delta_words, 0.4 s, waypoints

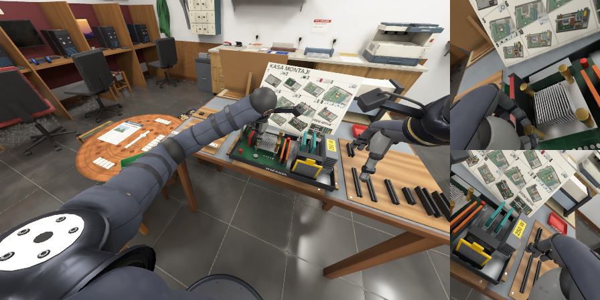R 332 266 255, 0 100 0, 44 0 90, 96, tips 15 -12 123, 21 106 124, 4 106 125, -13 107 122, -28 104 102. L 134 371 480, 0 100 0, -17 0 -98, 3, tips 19 -34 125, 16 -59 125, 7 -45 69, -10 -40 63, -22 -40 56. Base. Camera 1262, 0 68 73, 100 0 0

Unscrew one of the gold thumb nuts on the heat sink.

R right 0t500500500 L right 0 open 7t493504500i503495500m500500499r500500500l500500499 B500500500
